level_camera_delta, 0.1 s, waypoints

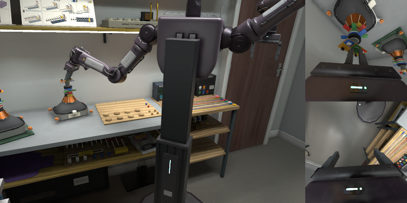R 615 155 1145, 0 100 0, -84 0 55, 110. L -577 378 1389, -48 87 11, -21 0 -98, 15. Base. Camera 661, 1 36 93, 100 -3 0

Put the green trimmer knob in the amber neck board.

R501501500499499500500 L501497500499499501504 B500500499
